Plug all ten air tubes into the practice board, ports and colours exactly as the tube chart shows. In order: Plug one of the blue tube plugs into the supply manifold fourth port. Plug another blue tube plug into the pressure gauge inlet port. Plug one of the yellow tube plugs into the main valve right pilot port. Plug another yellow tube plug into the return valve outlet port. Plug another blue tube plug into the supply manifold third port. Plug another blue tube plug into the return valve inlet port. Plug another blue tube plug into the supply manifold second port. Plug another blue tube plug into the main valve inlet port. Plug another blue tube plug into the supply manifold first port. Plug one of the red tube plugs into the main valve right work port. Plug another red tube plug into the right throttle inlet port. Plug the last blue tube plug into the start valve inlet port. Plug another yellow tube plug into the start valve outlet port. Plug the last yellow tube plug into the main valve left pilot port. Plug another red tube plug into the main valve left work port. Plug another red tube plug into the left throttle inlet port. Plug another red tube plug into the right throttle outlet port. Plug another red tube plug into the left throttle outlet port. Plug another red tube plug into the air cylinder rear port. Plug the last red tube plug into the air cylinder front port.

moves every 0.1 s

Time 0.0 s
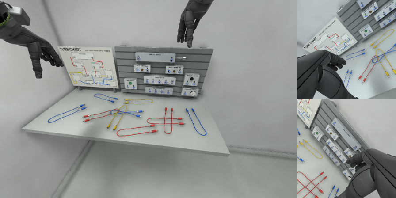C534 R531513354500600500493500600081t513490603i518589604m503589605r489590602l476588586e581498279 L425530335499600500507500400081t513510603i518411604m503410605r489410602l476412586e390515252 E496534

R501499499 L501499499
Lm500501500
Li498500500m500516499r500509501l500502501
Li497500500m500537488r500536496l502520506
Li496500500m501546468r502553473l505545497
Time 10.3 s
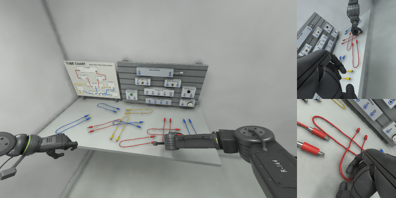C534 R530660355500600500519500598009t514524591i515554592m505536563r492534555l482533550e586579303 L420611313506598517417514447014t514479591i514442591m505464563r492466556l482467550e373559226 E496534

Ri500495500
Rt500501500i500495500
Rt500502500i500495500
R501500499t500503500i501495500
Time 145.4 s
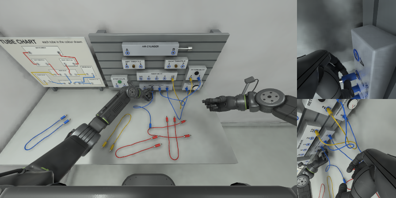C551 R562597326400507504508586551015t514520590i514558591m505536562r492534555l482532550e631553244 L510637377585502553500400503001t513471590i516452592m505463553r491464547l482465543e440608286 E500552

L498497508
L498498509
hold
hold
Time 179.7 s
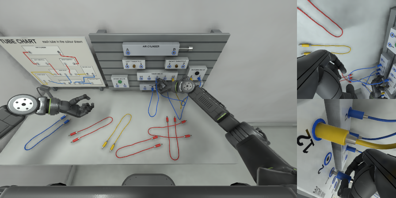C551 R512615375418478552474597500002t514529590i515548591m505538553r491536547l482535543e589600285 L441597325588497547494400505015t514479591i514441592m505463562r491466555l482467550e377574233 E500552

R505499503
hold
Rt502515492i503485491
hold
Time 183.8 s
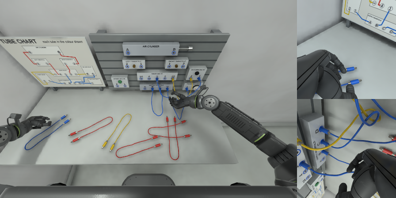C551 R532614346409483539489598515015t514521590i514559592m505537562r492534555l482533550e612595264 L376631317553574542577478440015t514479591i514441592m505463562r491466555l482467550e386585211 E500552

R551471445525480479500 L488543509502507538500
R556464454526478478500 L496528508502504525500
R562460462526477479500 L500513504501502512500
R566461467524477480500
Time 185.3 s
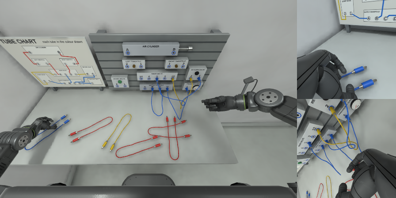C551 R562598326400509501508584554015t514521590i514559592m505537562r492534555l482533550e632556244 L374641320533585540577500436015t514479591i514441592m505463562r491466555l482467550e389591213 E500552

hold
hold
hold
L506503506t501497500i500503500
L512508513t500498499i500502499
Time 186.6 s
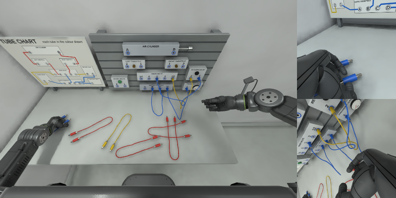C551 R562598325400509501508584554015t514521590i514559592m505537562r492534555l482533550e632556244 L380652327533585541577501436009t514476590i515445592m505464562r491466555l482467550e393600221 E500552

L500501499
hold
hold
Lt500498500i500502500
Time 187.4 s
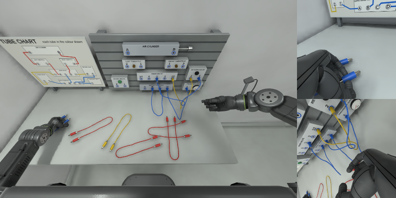C551 R562598326400509501508584554015t514521590i514559592m505537562r492534555l482533550e632556244 L380653327533585541577501436004t514472590i515449592m505464562r491466555l482467550e393600221 E500552

Lt501499499i501504498
Lt501491495i502510494m500500498r500500498l501500498
Lt502484492i503514491m500500497
Lr500500497
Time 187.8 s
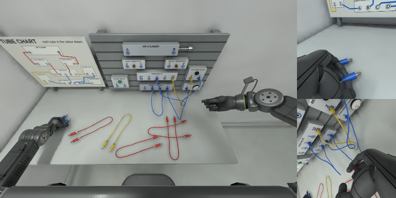C551 R562598326400509501508584554015t514521590i514559592m505537562r492534555l482533550e632556244 L380653327533585541577501436002t514472589i516452591m505464560r492466554l482467549e393600221 E500552

Lm500500497l501500498
Lt502487494i502512493r500500498
L500496500t501492497i501508496m500500497r500500498l500500498
L500491500t501494498i501506497r500500498l500500498
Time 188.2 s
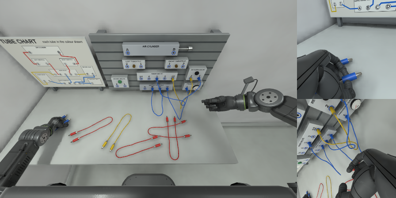C551 R562598326400509501508584554015t514521590i514559592m505537562r492534555l482533550e632556244 L380653327533585541577501436002t514472590i516452591m505464557r492467551l483467547e393600221 E500552

L500484499m500500497r500500498
L500480499i501506497r500500498l500500498
L500484499m500500498r500499498
hold
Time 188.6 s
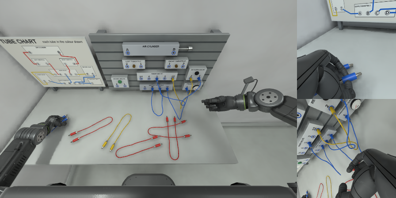C551 R562598326400509501508584554015t514521590i514559592m505537562r492534555l482533550e632556244 L380647327533585541577501436002t514472590i515452591m505464554r492466549l482467544e392599220 E500552

L500496499
Lm500499499r500499499l500499499
hold
hold
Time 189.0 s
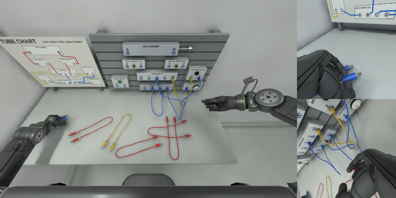C551 R562598326400509501508584554015t514521590i514559592m505537562r492534555l482533550e632556244 L380647327533585541577501436003t514472590i515452591m505463553r492465548l482466543e392598220 E500552

L507485500500498489500
L516471501500495478500
L531461503499493469500r500499499l500499500e491488500
L546460504498493466500t501492496i501508496e496495502
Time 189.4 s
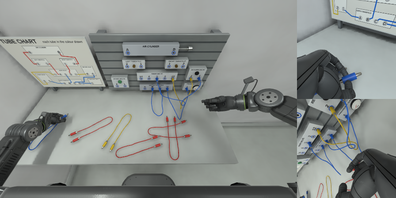C551 R562598326400509501508584554015t514521590i514559592m505537562r492534555l482533550e632556244 L387638328549576543578483440003t514472590i515452591m505463553r492465547l482466543e390596219 E500552

L561464507497493466500t502490495i502509495e502505507
L571469509496493467500t502489495i502510494e508514512
L578475511495493468500t502488494i503511493e512520517
L581479513494493470500t502486493i502513492
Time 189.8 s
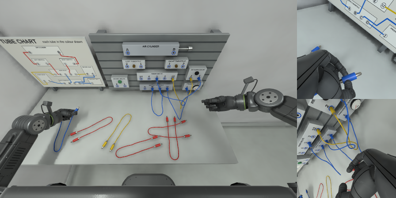C551 R562598326400509501508584554015t514521590i514559592m505537562r492534555l482533550e632556244 L409628331570556545571453448002t514472590i515452591m505463553r492464547l482465543e392599222 E500552

L583484514493494472500i503513492
L585488516492494473500
L586491518491494474500
L587494519491494474500
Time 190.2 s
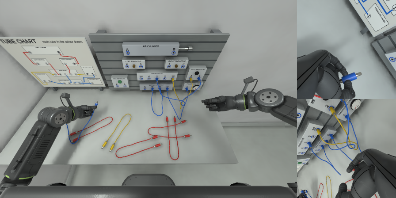C551 R562598325400509501508584554015t514521590i514559592m505537562r492534555l482533550e631556244 L436624337580537547557430458002t514472590i515452591m505463553r492464547l482465543e399608232 E500552

L587496521490494475500e542529543
L587498523489495475500e539522545
L585501526488495475500e544519546
L583505529486495475500e552518545
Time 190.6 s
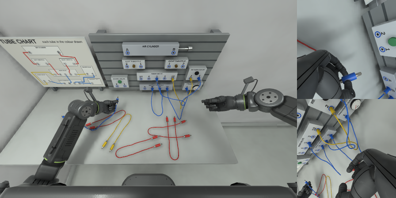C551 R562598325400509501508584554015t514521590i514559592m505537562r492534555l482533550e631556244 L464624345585520549537412471002t514472590i515452591m505463553r492464547l482465543e412617246 E500552

L581510532484494474500e561516544
L578513535483494475500
L566515534484495477500e552504539
L553515531486496481500e535496536
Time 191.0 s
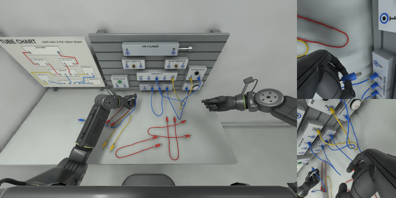C551 R562598325400509501508584554015t514521590i514559592m505537562r492534555l482533550e631556244 L487627356586506552513401490002t514472590i515452591m505463553r492464547l482465543e431621259 E500552

L539516530489497485500e521491534
L529518530491498489500e511487535
L521521532e504483536
L513521532497499497500e504483534
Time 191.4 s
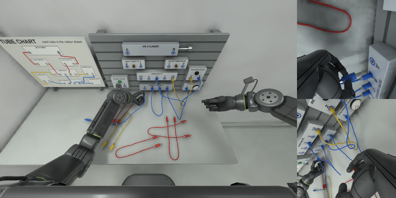C551 R562598325400509501508584554015t514521590i514559592m505537562r492534555l482533550e631556244 L497633366585500553501400499002t514472590i515452591m505463553r492464547l482465543e436618270 E500552

L506516524e504487525
hold
hold
Lt502487494i502512493
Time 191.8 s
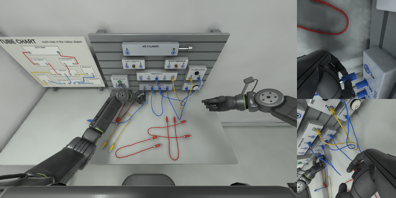C551 R562598325400509501508584554015t514521590i514559592m505537562r492534555l482533550e631556243 L498636371585500553500400500002t514472590i516452591m505463553r492464547l482465543e437615276 E500552

Lt502492496i502508496m500499499l500499499
Lt502493497i501507497
hold
hold
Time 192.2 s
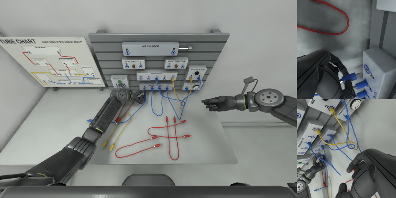C551 R562598325400509501508584554015t514521590i514559592m505537562r492534555l482533550e631556243 L498637371585500553500400500003t514472590i516452592m505462552r492464547l481464542e437615276 E500552

Lt501493497m500500501
hold
hold
L499501502496500500500
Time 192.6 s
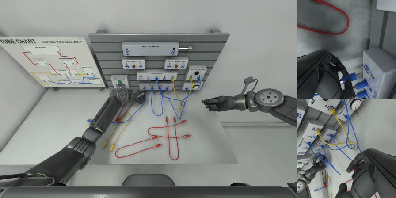C551 R562598325400509501508584554015t514521590i514559592m505537562r492534555l482533550e631556244 L498637371585500553500400500003t514472590i516452592m505462553r492464547l481464542e437615276 E500552

L499502505493500499500e500492512
L499502507e498490514
L499500507e496490512
hold
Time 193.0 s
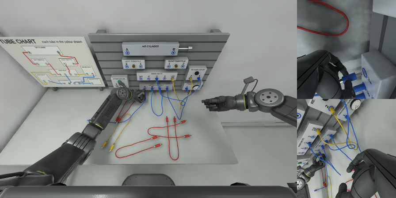C551 R562598325400509501508584554015t514521590i514559592m505537562r492534555l482533550e631556243 L498637373585503553500400506003t514472590i516452592m505462553r492464547l481464542e436612279 E500552

hold
hold
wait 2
L498499500
hold
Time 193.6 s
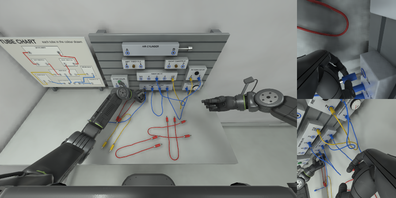C551 R562598325400509501508584554015t514521590i514559592m505537562r492534555l482533550e631556243 L498637374585503553500400506003t514472590i516452592m505462553r492464547l481464542e436612280 E500552

L498499502
L499499504
L498499504
L497498504
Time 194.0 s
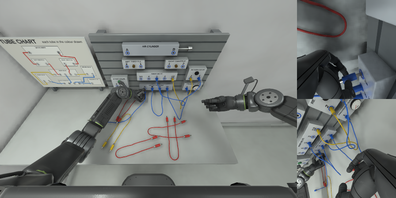C551 R562598325400509501508584554015t514521590i514559592m505537562r492534555l482533550e631556243 L498637375585503553500400506003t514472590i516452592m505462553r492464547l481464542e436611281 E500552

hold
hold
Lt501491496i501509495
Lt502490495i502510494l500501501
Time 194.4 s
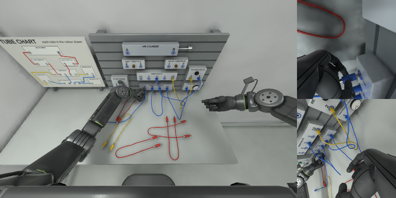C551 R562598325400509501508584554015t514521590i514559592m505537562r492534555l482533550e631556244 L497637375585503553500400506003t514472590i515452592m505462553r492464547l481464542e436611281 E500552

Lt502488495i502511494
L499499500500499500500t502487494i501513492
L499498500t502486493i497514491
Lt503485492i498516489
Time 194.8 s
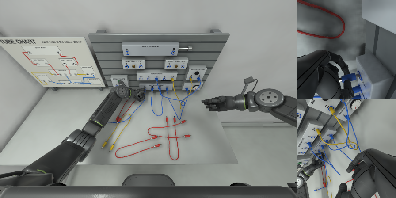C551 R562598325400509501508584554015t514521590i514559592m505537562r492534555l482533550e631556243 L497637375584503554500400506002t513471590i517451592m505462553r492464547l481465543e436611281 E500552

L499499499500500500500t504487494i501514491
Lt503492497i501510495m500500499
Lt503491496i502511494
L500498499
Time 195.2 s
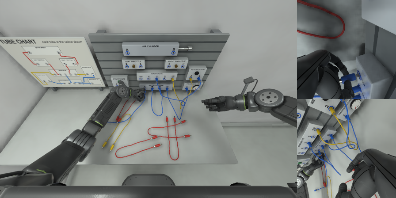C551 R562598325400509501508584554015t514521590i514559592m505537562r492534555l482533550e631556244 L497637376584503553500400506002t513471590i518452593m505462552r492464547l481465543e436611281 E500552

L500498501t503490495i500512493
L499497502t503487493i499514491m500500501
L499497504t503485492i499516489
L499498505t504483491i503517488
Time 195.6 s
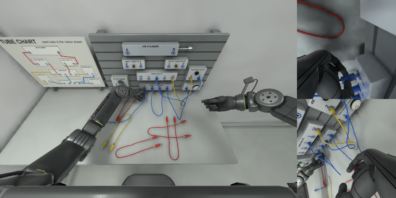C551 R562598325400509501508583554015t514521590i514559592m505537562r492534555l482533550e631556244 L497637376584503553500400506002t513471590i515452592m505462553r492464547l481465543e436610282 E500552

L499498506t504482490i504519487
L499498506t505480488i504520485
L499498507
L499498507
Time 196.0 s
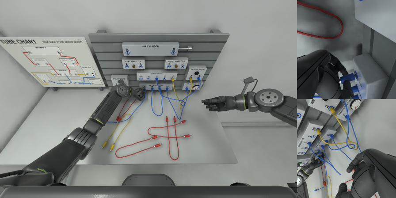C551 R562598325400509501508583554015t514521590i514559592m505537562r492534555l482533550e631556244 L497637378585503553500400507001t512470589i515452592m505462553r492464547l481465543e437609283 E500552

L499498507
hold
hold
hold
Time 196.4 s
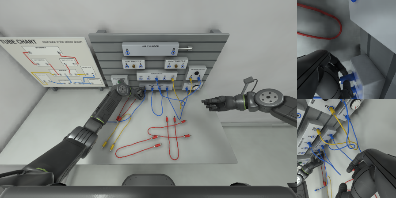C551 R562598325400508501508584554015t514521590i514559592m505537562r492534555l482533550e631556244 L497637379584503553500400507001t511470589i515452592m505462553r492464547l481465543e438609284 E500552

hold
L499498499t505482490i504519487
L499498496t505487493i503515491
Lt504489495i502512493
Lt504491496i502511494
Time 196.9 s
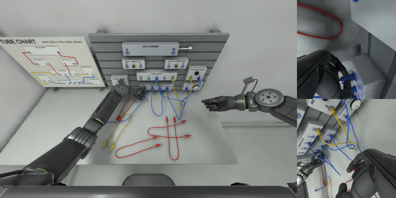C551 R562598325400509501508584554015t514521590i514559592m505537562r492534555l482533550e631556243 L497637378584503554500400507002t513471590i516452592m505462553r492464547l481465543e437609283 E500552

Lt503493497i501509495
Lt502494497i499508495
L499498499t502495498i499508496
Lt501495498i500507496
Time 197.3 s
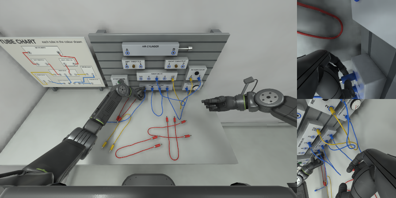C551 R562598325400509501508584554015t514521590i514559592m505537562r492534555l482533550e631556243 L497637378584503553500400506002t514471590i516451593m505462553r492464547l481465543e437609283 E500552

Lt501496499i500506497m500501500r499500501
Lt501501500i500500498m500501504r500502502l501501503
Lt501506501i500493499m500502507r500501505l501502506
Lt501508501i499491499m500500506r500501507l501501504
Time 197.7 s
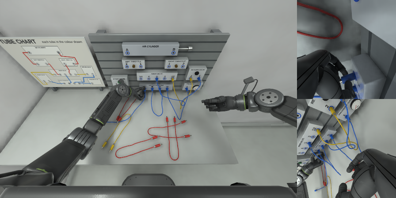C551 R562598325400509501508584554015t514521590i514559592m505537562r492534555l482533550e631556243 L497637378584503553500400506005t514473591i515448592m505463557r492466549l482467546e437609283 E500552

Lt500507501i499492499m500500505
Lt500503500i499496500m500500503r500501504l500500503
Lt500501499i500499500r500500502
Lm500500501r500500501l500500503
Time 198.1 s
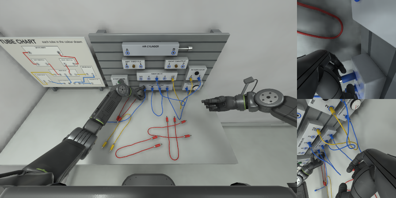C551 R562598325400509501508584554015t514521590i514559592m505537562r492534555l482533550e631556243 L497637378584503553500400506015t514479591i514441591m505463562r492466555l482467550e437609283 E500552

Li500501500l500500502
hold
L496499494
L490499486
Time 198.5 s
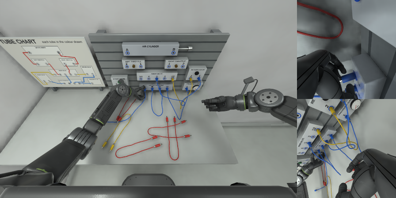C551 R562598325400509501508584554015t514521590i514559592m505537562r492534555l482533550e631556243 L497637377584503553500400506014t514479590i514442591m505463562r492466556l482467551e437610283 E500552

L483499477501501500500
L478499470502502501500
L475498466508506505500l500500499
L474497463518514510500
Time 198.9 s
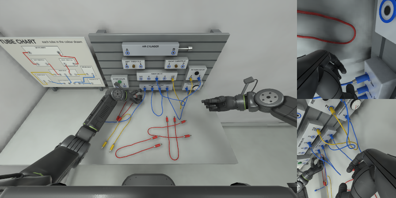C551 R562598325400509501508584554015t514521590i514559592m505537562r492534555l482533550e631556243 L491636369585503552502400504014t514479590i514442591m505463562r492466556l482467551e430613275 E500552

L474496464526521516500
L475496468531526519500e459494478
L477495473533528521500
L478494477533530522500
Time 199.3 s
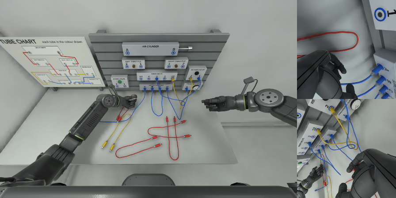C551 R562598325400508501508584554015t514521590i514559592m505537562r492534555l482533550e631556244 L484635358595509531518406471014t514479590i514442591m505463562r492466556l482467551e417612267 E500552

L479494480533530522500
L480493482532530523500
L480493485532531523500
L480493488531531524500
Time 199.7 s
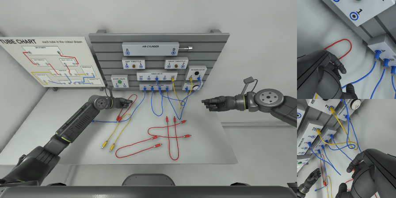C551 R562598325400508501508584554015t514521590i514559592m505537562r492534555l482533550e631556244 L478634351596527505524429433014t514479590i514442591m505463562r492466556l482467551e407608265 E500552

L481494491530531524500
L482496493529531525500
L483497497529532525500
L485499499528532526500
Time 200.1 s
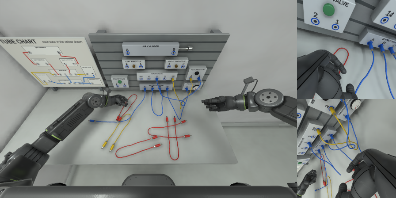C551 R562598325400509501508584554015t514521590i514559592m505537562r492534555l482533550e631556244 L472634348583554487511461409014t514479590i514442591m505463562r492466556l482467551e401602266 E500552

L486502502527533526500
L488506505526533527500
L490513509525533527500
L492521514525533527500
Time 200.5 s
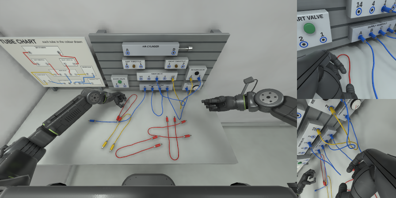C551 R562598325400509501508584554015t514521590i514559592m505537562r492534555l482533550e631556244 L467636350556580481483489402014t514479590i514442591m505463562r492466556l482467551e400598270 E500552

L494522513520528523500
L497515509513518515500
L498507504506509507500
hold
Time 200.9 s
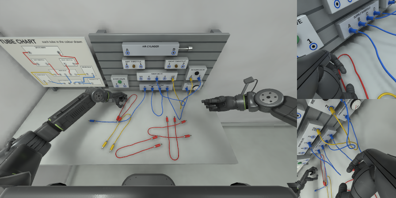C551 R562598325400509501508584554015t514521590i514559592m505537562r492534555l482533550e631556243 L465642353535593485460500408014t514479590i514442591m505463562r492466556l482467551e402597274 E500552

hold
hold
L502507498
L505514497
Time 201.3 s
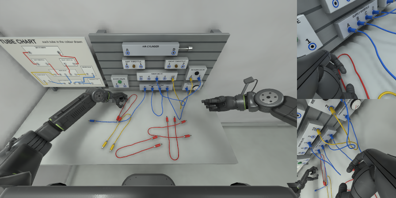C551 R562598325400509501508584554015t514521590i514559592m505537562r492534555l482533550e631556244 L465644353534593485460500409014t514479590i514442591m505463562r492466556l482467551e403597274 E500552

L506521496
L505522496
L502522497501499501500
L499519498
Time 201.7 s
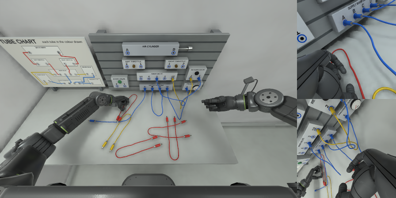C551 R562598325400509501508584554015t514521590i514559592m505537562r492534555l482533550e631556244 L467651353534593485460500408014t514479590i514442591m505463562r492466556l482467551e405600273 E500552

L494513499
L487506499
L479501500
L472500500
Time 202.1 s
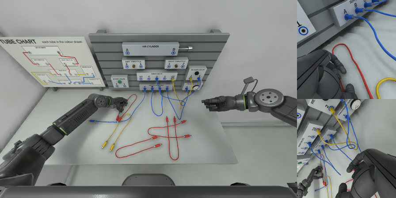C551 R562598325400509501508584554015t514521590i514559592m505537562r492534555l482533550e631556244 L462653353534593486460500408014t514479590i514442591m505463562r492466556l482467551e405601272 E500552

L468500501
L466500501
L466500501
L466500500
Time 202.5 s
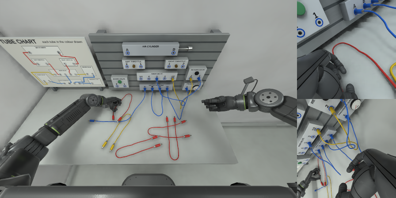C551 R562598325400509501508584554015t514521590i514559592m505537562r492534555l482533550e631556244 L452653353534593486460500408014t514479590i514442591m505463562r492466556l482467551e401599270 E500552

L466500500
L468500500
L476500500
Li500499501
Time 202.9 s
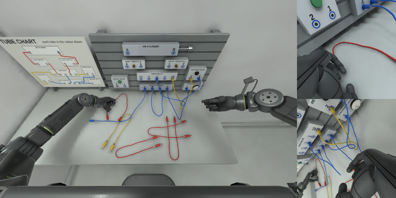C551 R562598325400509501508584554015t514521590i514559592m505537562r492534555l482533550e631556244 L443653353534593486460501408014t515479590i514442591m505463562r492466556l482467551e398597269 E500552

Lt499500501
hold
hold
L499492499
